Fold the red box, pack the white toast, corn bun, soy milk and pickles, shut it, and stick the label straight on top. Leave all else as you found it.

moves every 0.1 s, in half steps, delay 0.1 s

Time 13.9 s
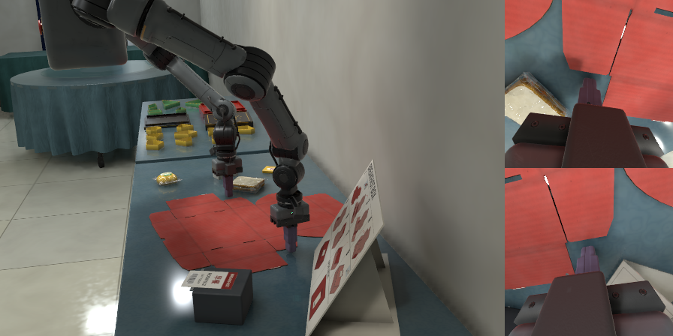C518 R518675611500600500593500537000e495548569 L471675725500600500407500462000e422551738

Re495506504 L502508501500500500500
R502506501
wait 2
R500502507 L503504495
R496500512 L504502491
R496500517 L507502486
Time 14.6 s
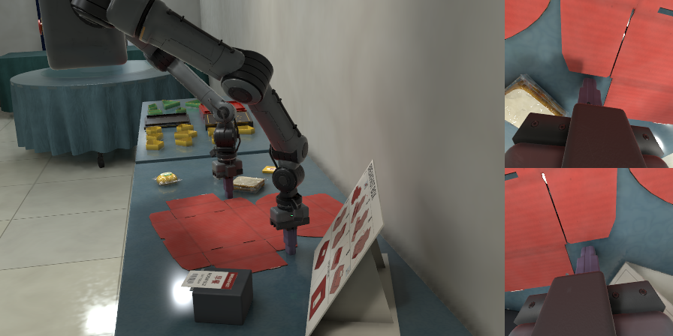C518 R517675612500600500593500537000e495549570 L472675724500600500407500462000e423551738

R496502509 L506502485
R495500507 L504502488
R495500507 L504500488
R495498507
R495496507 L504496488
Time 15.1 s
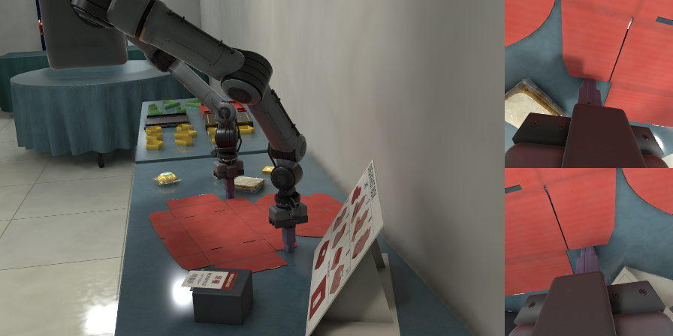C518 R517676614500600499593500537000e494549571 L473676723500600501407500462000e423552737

R496492509 L504494488
R496490509 L505490489
R496488512 L505488489
R496486512 L505486489
R495482514 L506484487
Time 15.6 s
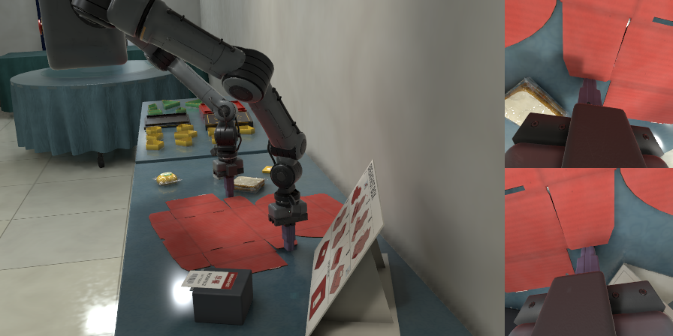C518 R517673613501600499593500537000e495547570 L472673723499600501407500462000e423550738

R494480515 L507482486
R496480509 L506478492
R498476506 L503474495
R495470511 L505470489
R494466515 L507466483
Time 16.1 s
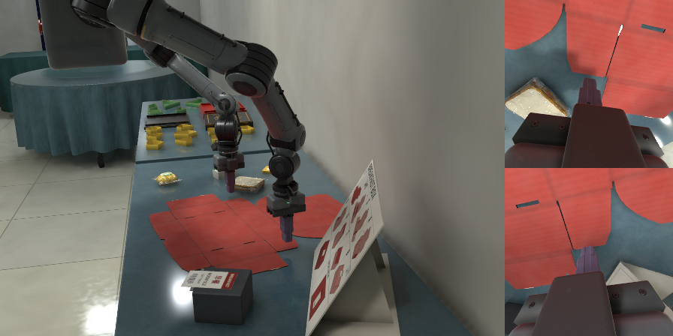C518 R516667617500600500593500538000e498544568 L474667719500600500407500462000e422548741

R490464525 L510464475
R487464533 L513464470
R482470541 L517470461e521490495
R480478547 L520478453
R479490551 L521490449
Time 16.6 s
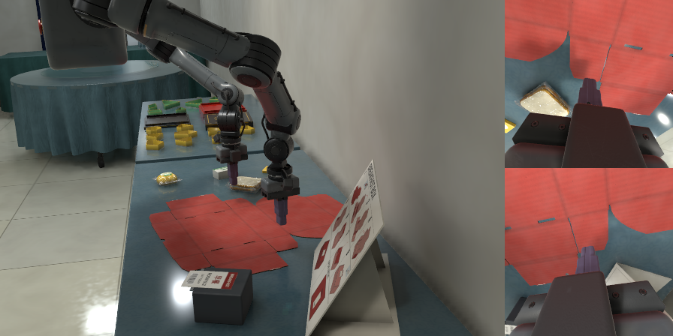C518 R512658625500600500593500537000e499540569 L477658711500600500407500462000e424545741

R479502556e489506555 L521504444
R474518559 L522520440
R476526559 L524526441
R482520536 L516518463
L506506487
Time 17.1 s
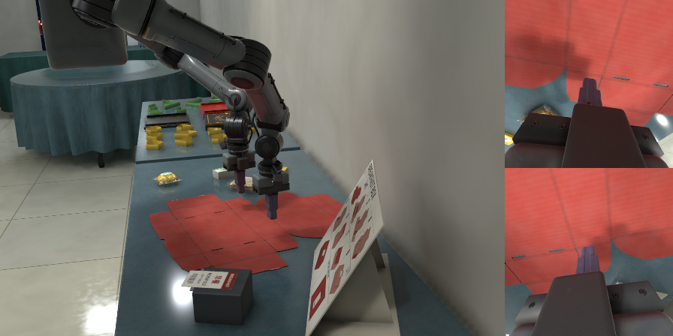C518 R506662641500600500593500537000e494544585 L483662695500600500407500462000e433550730

hold
hold
R491522520 L506522480
R484544537 L515544464
R483548532 L511548466
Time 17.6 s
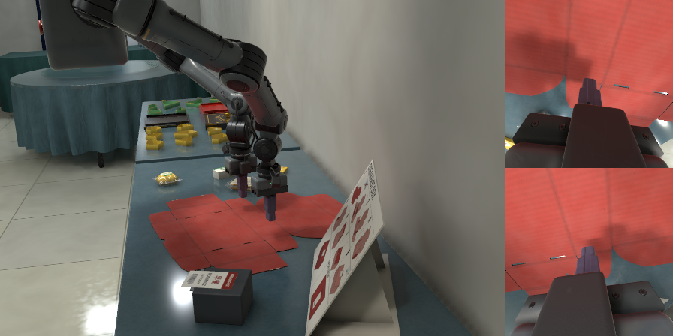C518 R504667645500600500593500537000e489548591 L485667691500600500407500462000e436553725

R492540519 L508540481
R499528509 L504528491
R499516504 L501516496
R501500503 L502498497
R501482503 L504482498
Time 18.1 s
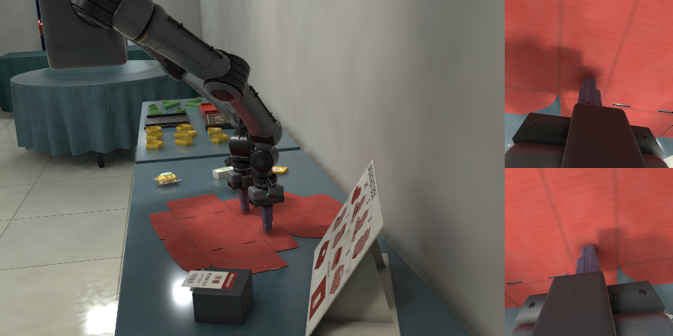C518 R503673648500600500593500537000e482552597 L486673688500600500407500462000e437557719

R500458507 L505458496
R499438509 L503438492e505470528
R497428508 L505428493
R492430502 L496430492
R459454482e534472465 L458456483
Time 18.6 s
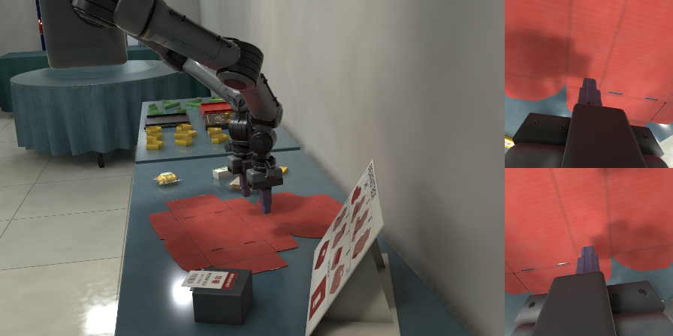C518 R502658649500600501593499537000e490545592 L487658687500600500407500462000e438551725

R425482461 L419482476
R413498443 L397498480
R422500434 L398500493
R441502423 L403502513
R455506411 L404506531e438488547
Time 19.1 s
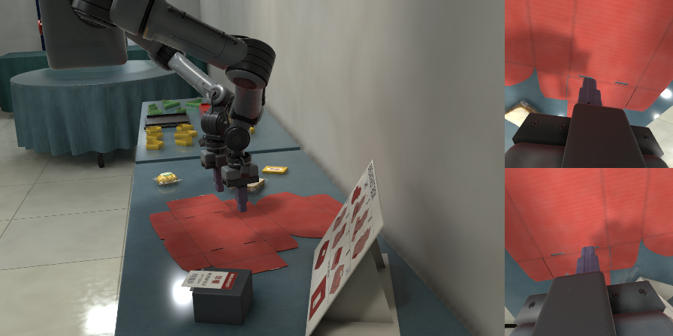C518 R484654636500600500593499537000e497543578 L465654683500600500407500462000e427550736

R460508407e510498426 L405508536
R460508407e506496429 L408508538
R462508408 L405508539
R460510407 L405508539
R461510405 L406508537
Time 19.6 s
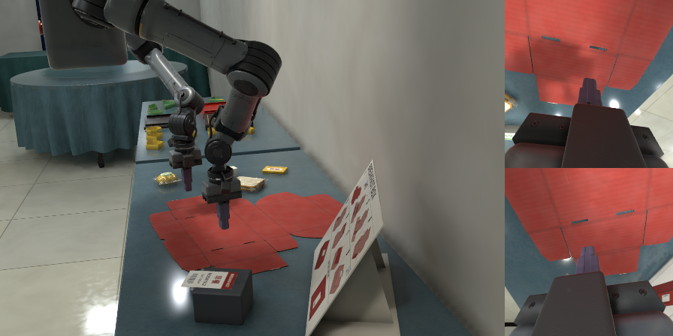C518 R472656610500600500593500537000e499543556 L438656694500600500407500462000e408546748

R461508405 L405508539
R460508407 L406508537
R463508413e471502415 L413508535
R477504445e477504442 L448504522
Re491500482 L483500507
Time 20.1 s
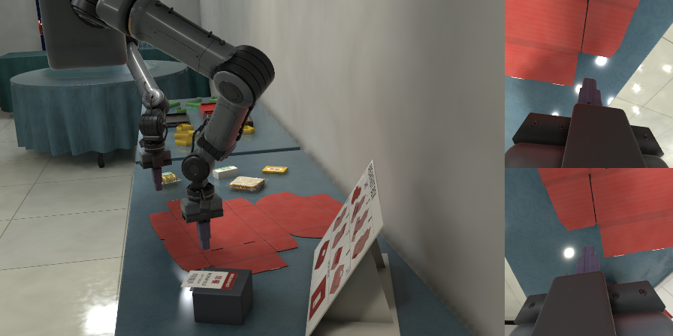C518 R461658585500600500593500537000e493543531 L413658704500600500407500462000e386537756

hold
hold
hold
hold
R497528505 L507528483
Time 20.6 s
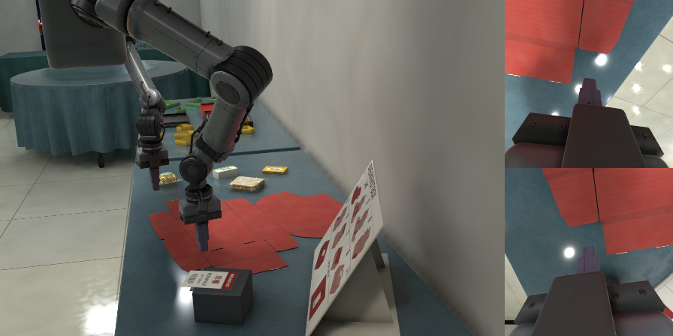C518 R461658585500600500593500537000e493543531 L413658704500600500407500462000e385537756

R490554510 L512556469
R491566506e476548513 L507566476
R498564503e472544505 L502564494e525538478
R497548501 L500548500
R501528503 L504528498
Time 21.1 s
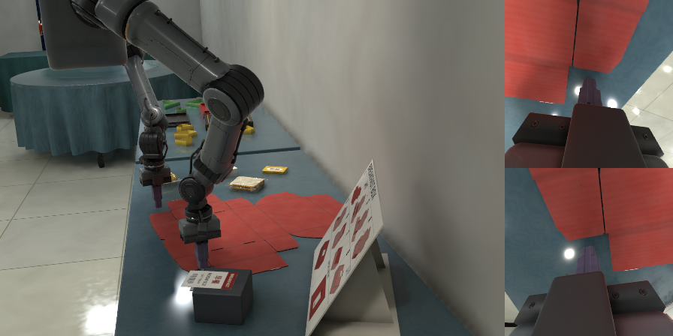C518 R460673587500600500593500537000e488552534 L414673700500600500407500462000e392547751

R498514506 L503514495
R497506508 L501506491
R496502509 L502502489
R496500509 L505502486
R496500509 L505502486
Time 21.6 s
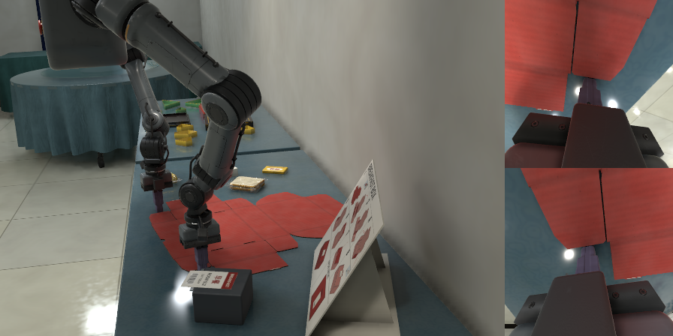C518 R459675589500600500593500537000e487555537 L415676698500600500407500462000e394550748

R496502509 L505502489
hold
hold
R495498511 L504500488
R495496511 L504496488
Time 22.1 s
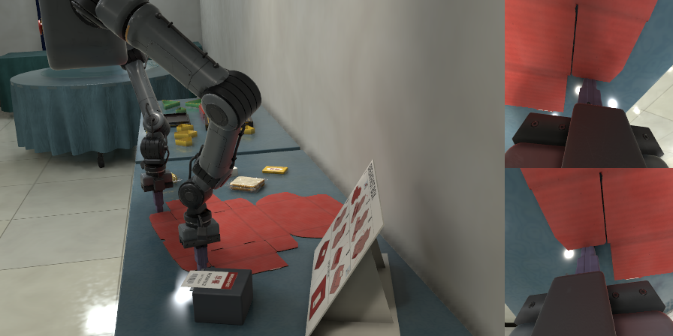C518 R459676589500600499593500537000e487555537 L415675698500600501407500462000e394550748

R495492511 L504494488
R495488511 L506490487
R495486511 L506486487
R495486514 L506484487
R495484514 L507484486
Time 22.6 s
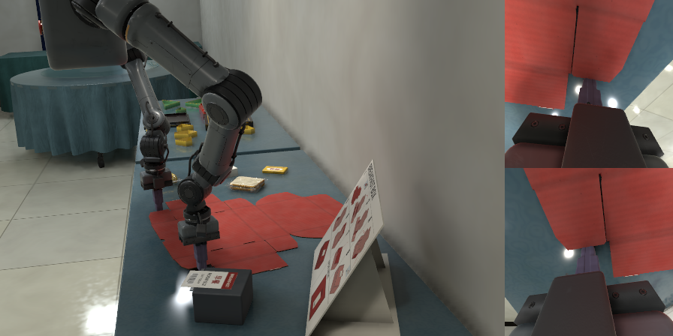C518 R459673589501600499593500537000e487554537 L415673698499600502407500462000e393549749

R494484515 L507484486
R499490504
hold
hold
L500498500
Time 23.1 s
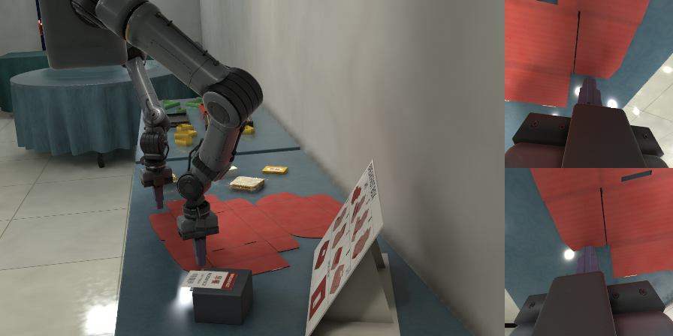C518 R459671591500600500593500537000e488553536 L416671696500600500407500462000e393549749

R501500498 L499500502
R509504484 L495504507
R518508471500498500500 L492508512500498500500
R514516476 L493516510
R507522490 L497522508
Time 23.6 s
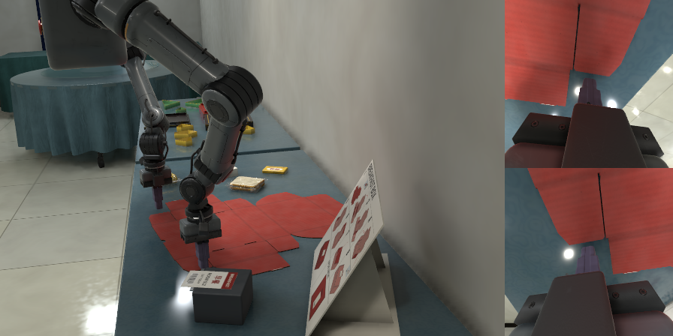C518 R461672587500600500592500538000e487552534 L415672698500600500408500462000e392548750

R498518499 L498518503
R498510503e501504513 L502510497
R498506506 L505504493
R499502509 L505502493
R497500508 L503502492
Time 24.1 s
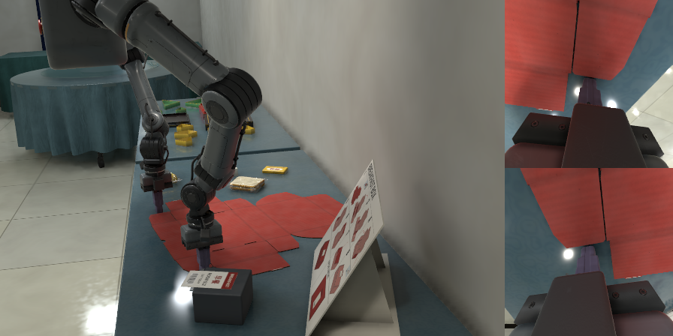C518 R461676587500600500592500538000e487554536 L415676698500600500408500462000e393550748

R497500505 L504502488
R498500503
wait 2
L502500494
R498498503
R498496503 L503498492
L503496492
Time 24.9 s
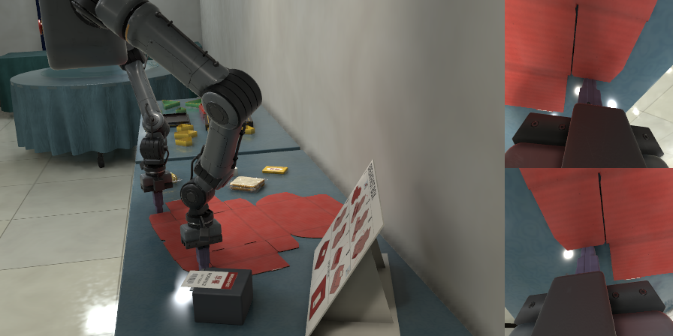C518 R461675588500600500592500538000e487554536 L415676697500600501408500462000e393551748

hold
hold
hold
R498496506 L503498495
R498494506 L503494495
R498492506 L503492495
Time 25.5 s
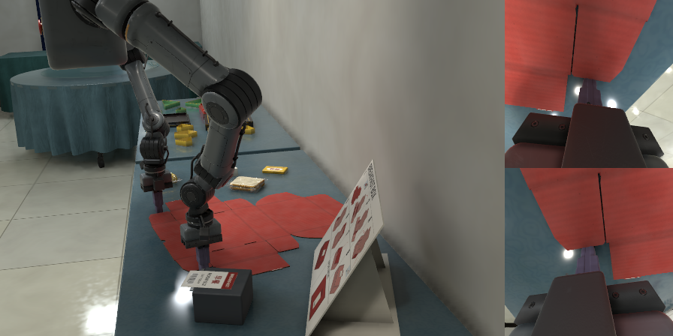C518 R461675588500600500592500538000e487554536 L415675697500600501408500462000e393551748

R498492506 L503492495
R498492506 L503492495
R498492506 L503492495
hold
hold
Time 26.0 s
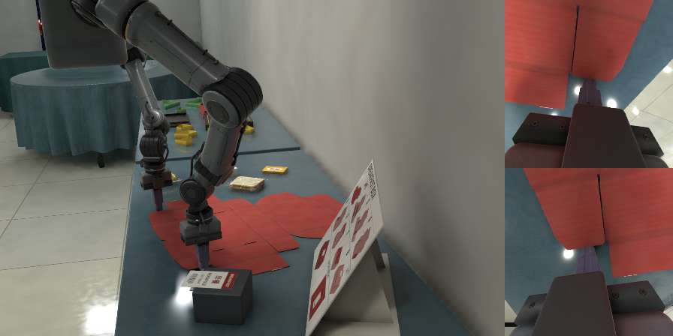C518 R460673588500600500592500538000e487553536 L415673696500600501408500462000e393550749

R500498500 L501498498
hold
R501500498498500499500 L499500502
R503500492494500498500 L497500508505500503500
R505500486491500496500 L493500514511500505500
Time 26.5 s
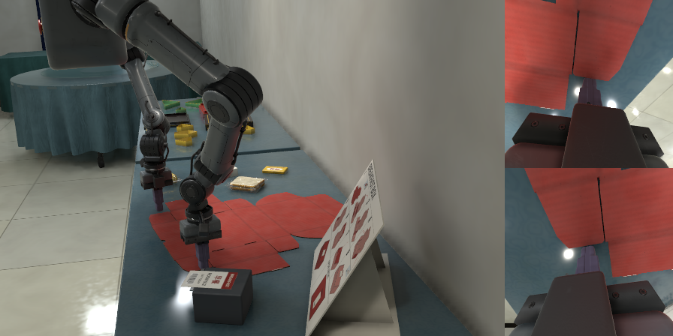C518 R460673588501600499592500538000e488553536 L415673696500600500408500462000e393550748

R505506486491500496500 L496506509509500504500
R503514492494500498500 L497514505
R500514500 L500514500502500501500
R497508505 L502510497e513508495
R495504507 L503504492
